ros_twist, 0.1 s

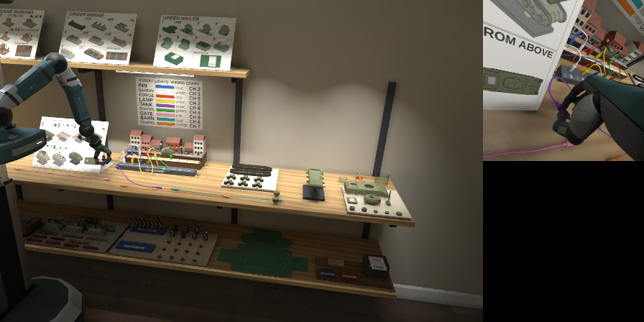R 286 408 59, -14 -12 -98, 57 80 -17, 1, tips 18 35 106, 19 57 107, 7 45 63. Base. Camera 1300 -1373 822, -12 93 -35, 99 15 4

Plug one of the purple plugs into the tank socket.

twist: {linear: {x: 0.089, y: 0.021, z: -0.064}, angular: {x: 0.11, y: -0.74, z: 0.97}}
gripper: {position: 0.000}
thumb: {thumb_x: 0.000, thumb_y: 0.000, thumb_z: 0.000}
index: {index_x: 0.000, index_y: 0.000, index_z: 0.000}
middle: {middle_x: 0.000, middle_y: 0.000, middle_z: 0.000}
cmd_vel: {linear: {x: 0.000, y: 0.000}, angular: {z: 0.00}}
